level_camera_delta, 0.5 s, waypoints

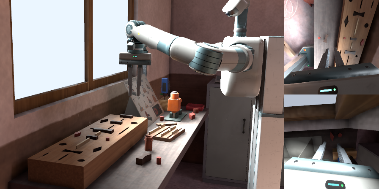R 12 311 2484, 0 100 -1, 48 0 87, 47. L -27 239 1438, -1 100 -1, -100 -1 5, 21. Base. Camera 528, 0 17 99, 100 -2 0

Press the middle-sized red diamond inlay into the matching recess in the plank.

R500655500500500501500 L504500502501499499500 B500500500
